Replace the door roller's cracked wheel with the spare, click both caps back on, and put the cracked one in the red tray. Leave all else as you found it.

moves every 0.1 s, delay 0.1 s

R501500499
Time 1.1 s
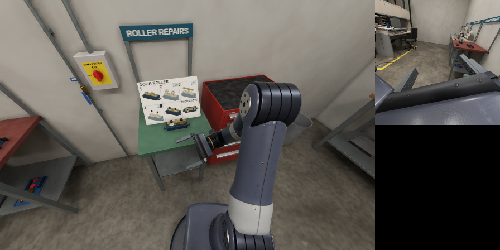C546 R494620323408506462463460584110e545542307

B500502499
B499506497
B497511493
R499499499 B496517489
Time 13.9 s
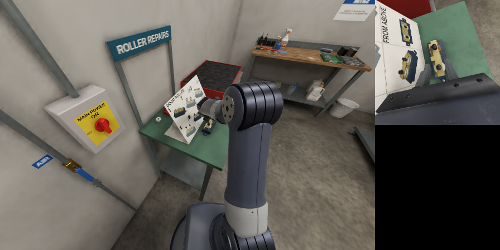C546 R539640402527581552589500454036e534541306

R499521502500501499500
R500518501
R500514500
R501508499
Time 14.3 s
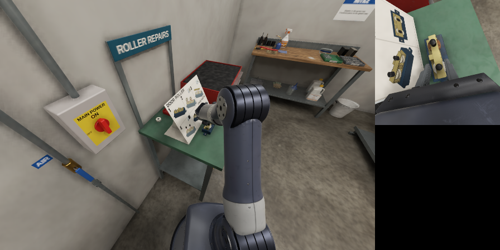C546 R538649403528581551588499453036e532545310

R501504498
R501501499
R501500499
R501500499501500500464
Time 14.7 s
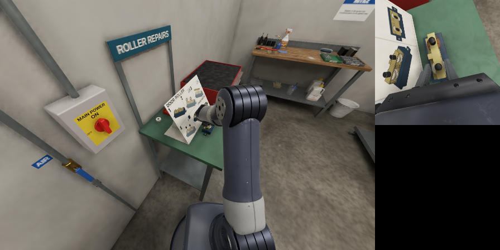C546 R538650403528581551589499453036e532546311

hold
hold
hold
hold
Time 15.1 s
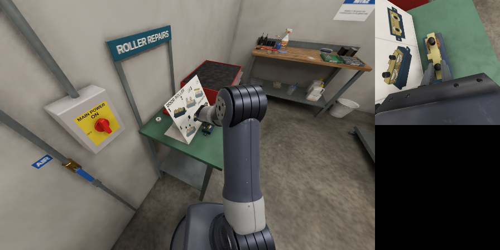C546 R538650403528581552588499453017e532546311

hold
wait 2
R500491499
R501483499
R508479494500500501500
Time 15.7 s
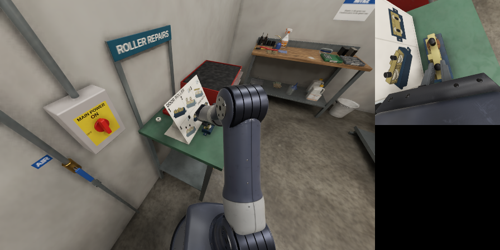C546 R538647403528581552589500453017e533544309

R519485488
R531495482
R536507479
R530524482
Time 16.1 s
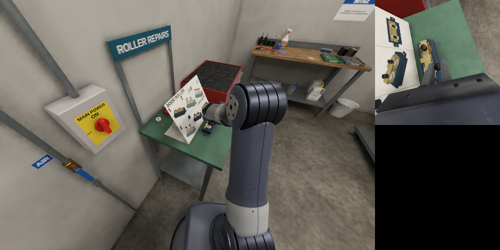C546 R550645396527581552589500454017e538540304

R520536488
R511535494
R505526496
R502518497
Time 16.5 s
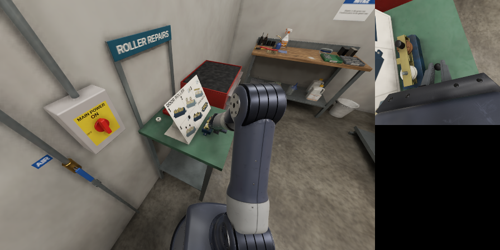C546 R555659393527581552588500453017e540545311

R501513498
R501508499
R501504499
hold
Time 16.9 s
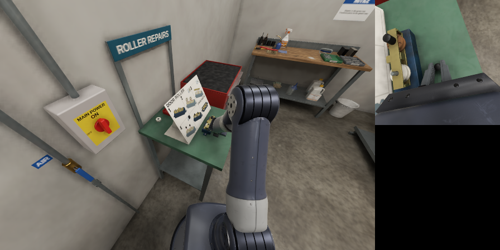C546 R556663393527581552588500453017e540547313

hold
hold
R500500500500500500514
R500500500500500500509
R501499499
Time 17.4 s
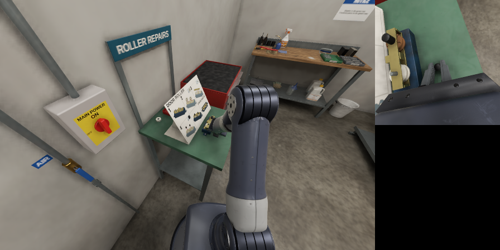C546 R555663393527581552588500453025e540547314

hold
hold
hold
R500495499
R500490499
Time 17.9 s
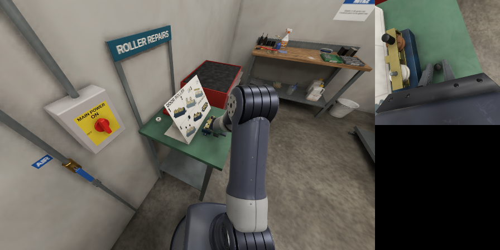C546 R556663392527581552588500453026e540546313

R500489499
R500489500
R499484502
R498477504
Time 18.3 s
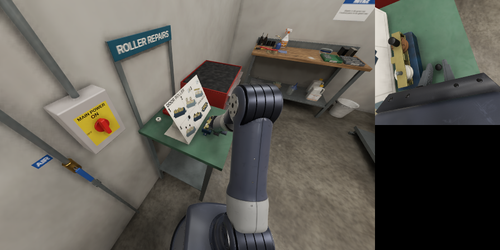C546 R556659393527581552588500453026e540545311

R498468507
R496463513500500500508
R491472524
R487486535500500500507
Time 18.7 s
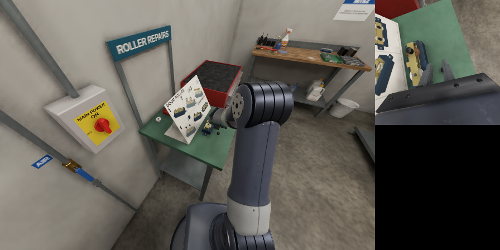C545 R554645398528581552588500453033e539541306

R486497540
R487501539
R490502531
R493501521
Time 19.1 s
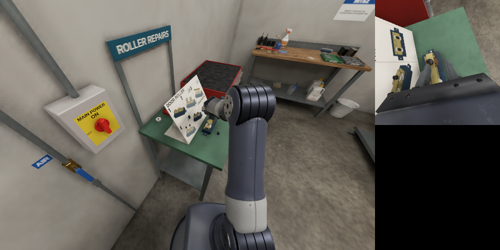C546 R548643414528581551588499453036e537549316

R497499510
hold
R501499499
hold
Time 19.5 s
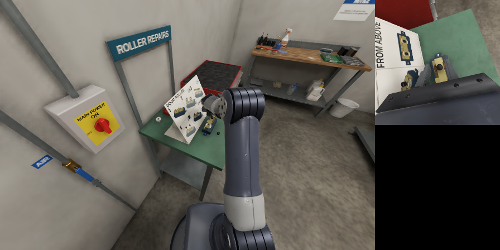C546 R547644419528581552588500453036e536551318

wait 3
R501504499
R501510499
R501513499
R501511498
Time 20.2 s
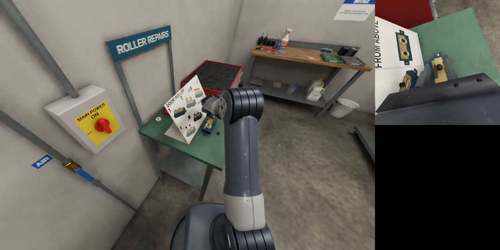C546 R547647419528581552588500453036e536552319

R501507498
R501504499
hold
R501500499
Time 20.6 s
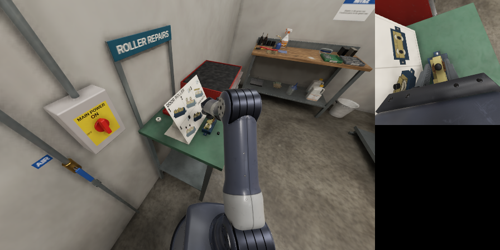C546 R547650419528581552588500453036e536553320

R501499499500500500464
hold
R500499499
hold
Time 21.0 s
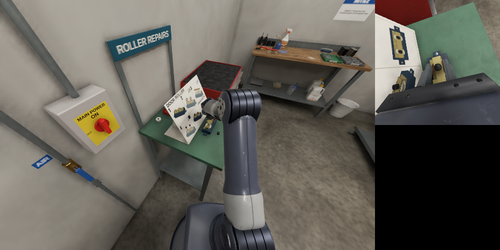C546 R547650419528581552588500453021e536553320

hold
hold
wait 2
R500491499
R501483498
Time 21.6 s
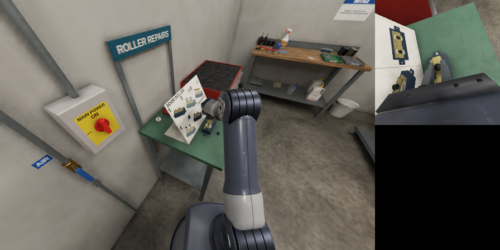C546 R547650419528581551588500453017e536553320

R507479495
R516486491
R527492487
R535497483
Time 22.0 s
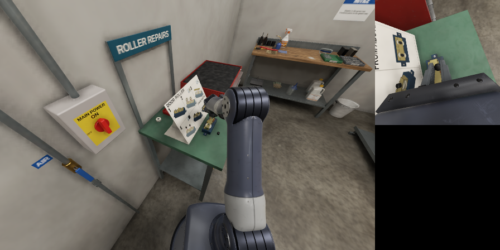C546 R553643416528581552588500453017e539548315

R537507482
R534517483
R524527488
R515533492
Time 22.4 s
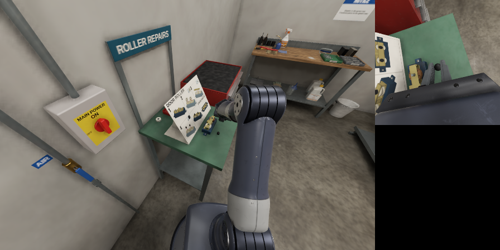C546 R567650409528581552588500453017e546548315

R508530495
R505521497
R502515498
R500511499
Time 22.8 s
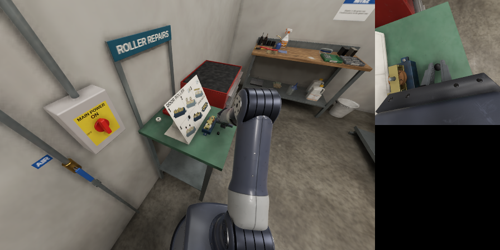C546 R569661408528581552588500453017e547552319

R500508499
R500504499
hold
hold
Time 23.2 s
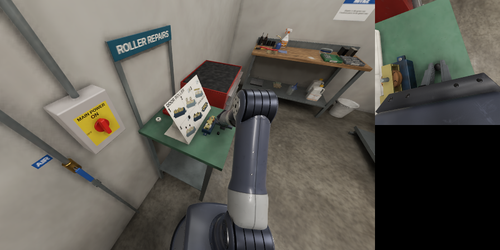C546 R569663408528581552588500453017e547554321

hold
R501499499500500500515
R501499499500500500509
hold
hold
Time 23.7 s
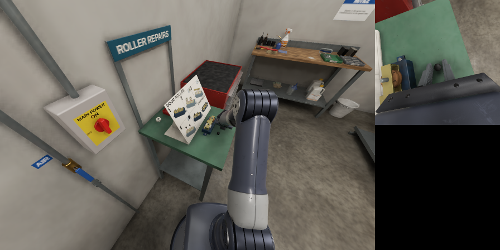C546 R569663408528581552588499453026e548554321

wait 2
R500495499
R500490499
R500488499
R500489499
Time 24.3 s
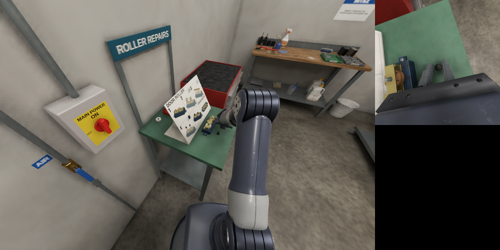C546 R569660408528581552588500453026e547552319

R498485499
R495477500
R492467500
R487463500500500501510
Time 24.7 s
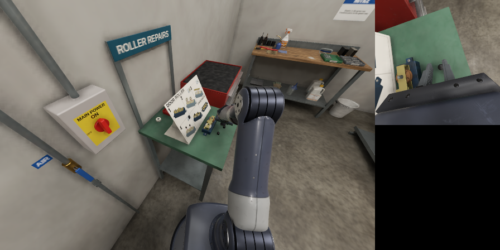C546 R567651408528581552588499453026e546548314

R476472502
R465486504500500500512
R460497505
R459501504
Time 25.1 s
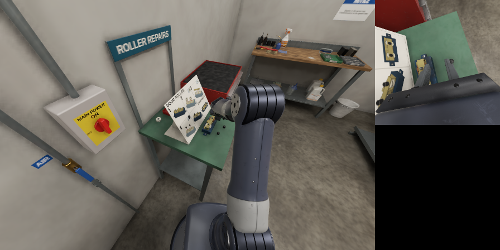C546 R553643410527581552588500453038e540546312

R468502503
R479501502
R490501500
hold
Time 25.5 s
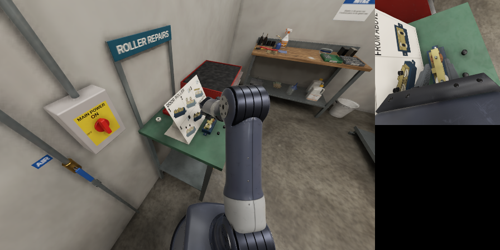C546 R543644411527581552588500453038e535547313

hold
hold
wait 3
R500506499
R500512499
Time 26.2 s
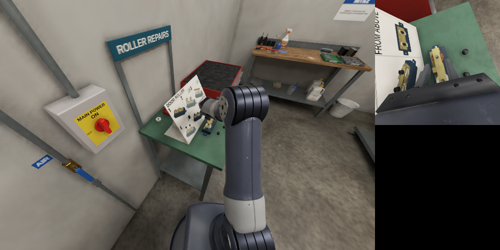C546 R543644411527581552588500453038e535547313

R500514499
R500512498
R501509499
R501505499
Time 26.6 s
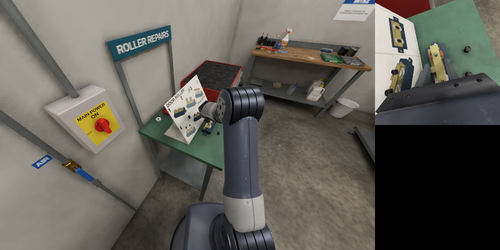C546 R543650411527581552588500453038e534549316

hold
hold
hold
R501500499500500500462
hold
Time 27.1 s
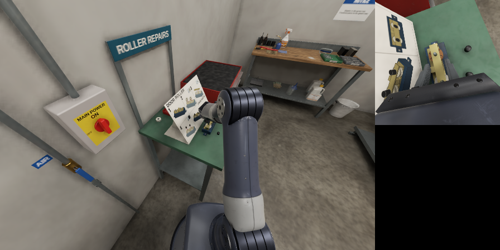C546 R543651411527581552588500453036e534550317

hold
hold
R500499499
hold
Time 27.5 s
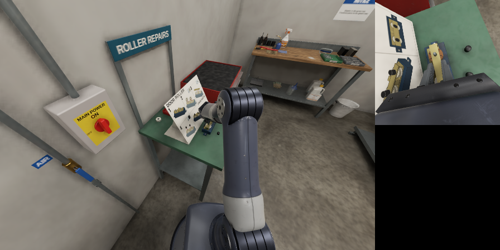C546 R543652411527581552588500453020e534550317

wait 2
R501493499
R501487499
R500485499
R500485497
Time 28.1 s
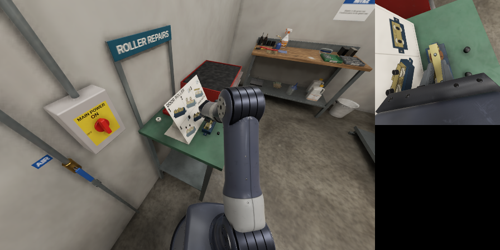C546 R543648411527581552588500453020e535548315

R503485487
R505486474
R508491460
R509498451
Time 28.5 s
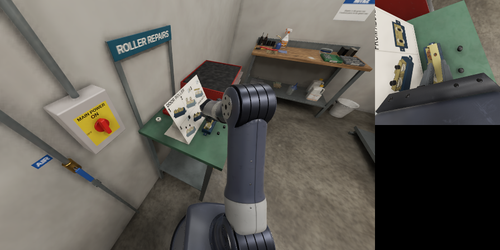C546 R545643401527581552589500453020e536541306

R510507447
R510516450
R509528456500500499500
R508534463
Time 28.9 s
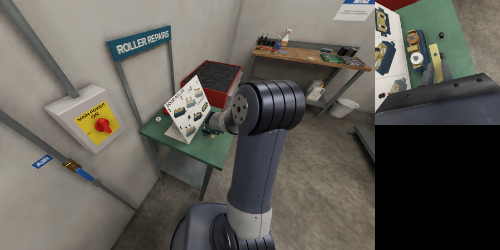C545 R548648382527581552588500453020e537536298

R505531471
R504523479
R502517489
R501513497
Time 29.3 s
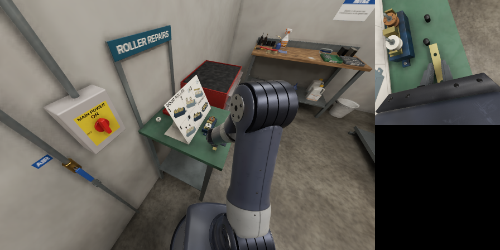C546 R550661371528581551589499454020e537539302

R500508499
R500504500
R501502499501500500500
R501500500
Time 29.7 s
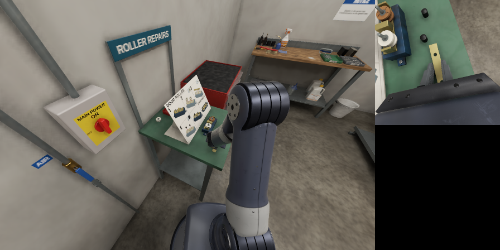C546 R550664371528581551588499453020e537540304

hold
hold
R500499499500500500514
R500499499500500500509
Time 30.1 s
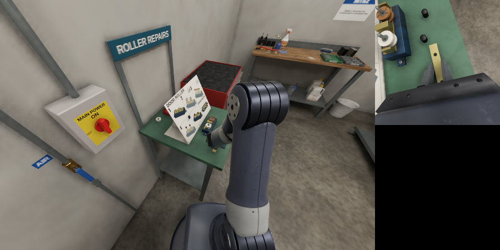C546 R550664371528581552588500453027e537540304

hold
hold
hold
hold
R501495499
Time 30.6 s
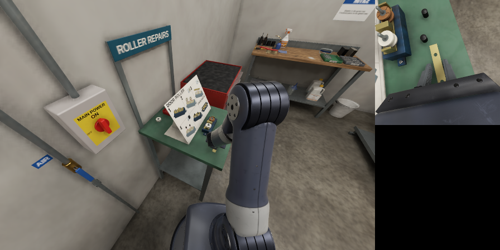C546 R550664371528581552588500453029e537540304

R501490499
R500488499
R500487500
R500481503
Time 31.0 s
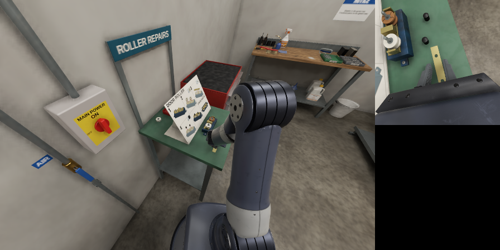C546 R550660371528581552588500453029e537538301

R500472507499500500504
R500464514
R499462523500500501520
R497475536
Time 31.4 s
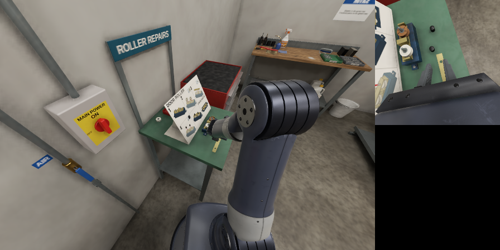C545 R549645378527581552588500453029e538534292

R497492547500500500530
R497501553
R497502553500500500500
R497502553
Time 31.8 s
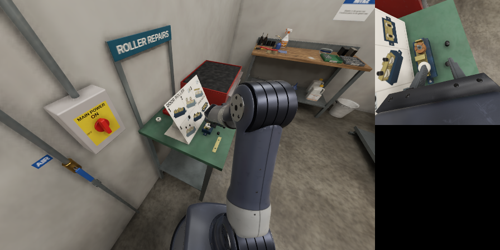C546 R548643396527581552588500453059e538538301

R497502550
R498501539
R499500528
R500499514
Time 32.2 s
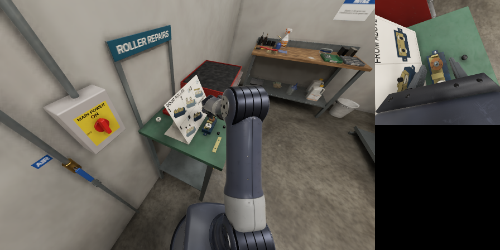C546 R547644417528581551588500453059e536550317

R500499504
hold
hold
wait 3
R501510499
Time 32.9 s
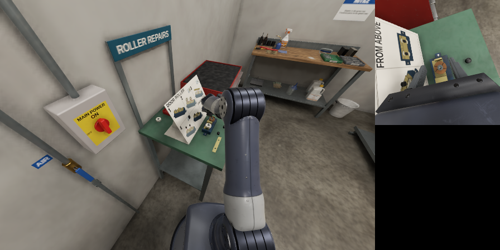C546 R547644419528581552588500453059e536551317

R501521499
R501524499
R501519499
R501511499
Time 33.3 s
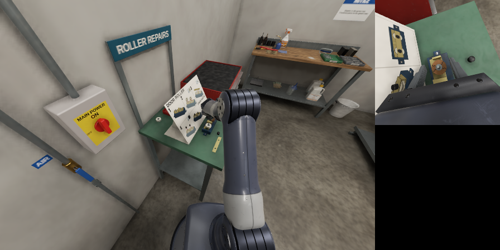C546 R547653419528581552588500453059e536554321

R501505499
hold
R500500499
R500499499500500500460
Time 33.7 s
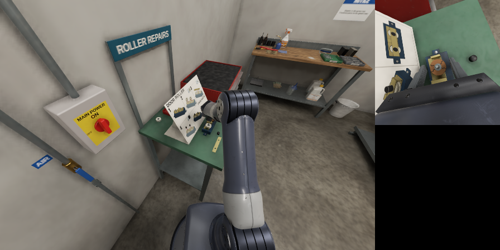C546 R547655419527581552588500453059e536555322

R500499499500500500460
R501499499500500500460
R501499499500500500460
R500499499500500500460
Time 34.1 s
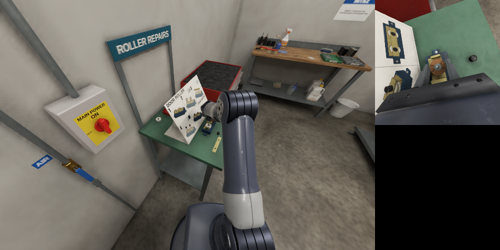C546 R547655419528581552588500453039e536555322

hold
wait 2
R500490499
R500481499
R500477499
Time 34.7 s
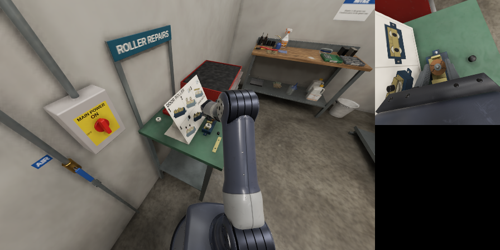C546 R547651419528581552588499453038e536554320

R500480497
R497482489
R494485477
R490490465
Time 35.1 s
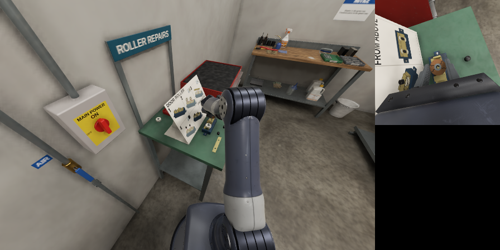C546 R545643414528581552588500453038e536548314

R486495455
R485499452
R485501450
R486504451
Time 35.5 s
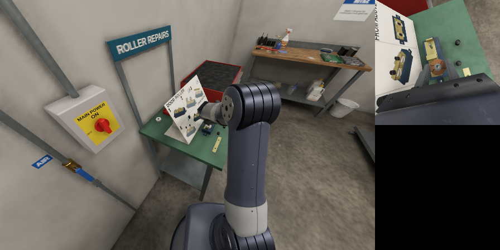C546 R540643397528581552589500453038e534541305

R487510454500500500500
R489524463
R493536475
R496535485
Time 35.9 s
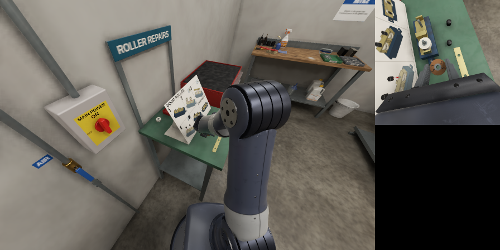C545 R534650380528581552589500454038e531537297

R498526491
R499518495
R500513498
R501508500
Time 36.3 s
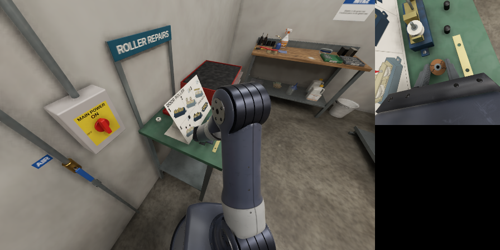C546 R533661376527581551589500453038e528541304

R501504500501500500500
hold
hold
hold
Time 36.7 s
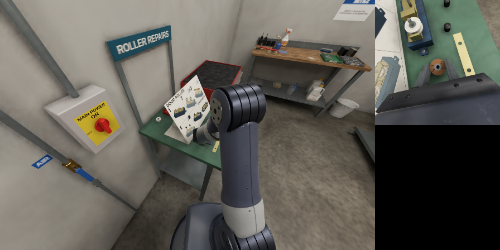C546 R533663376527581552588500453038e528542306

R501500499500500500515
R501500499500500500509
hold
hold
hold
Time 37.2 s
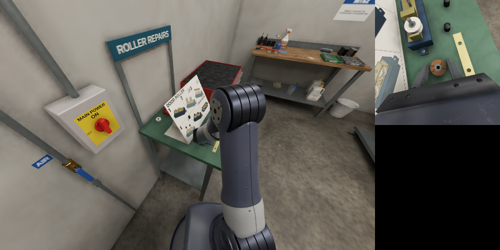C546 R533663376528581552588500453047e528542306

hold
R500494499
R500490499
R501489499
R500490498500500500505
R493490490500497500500
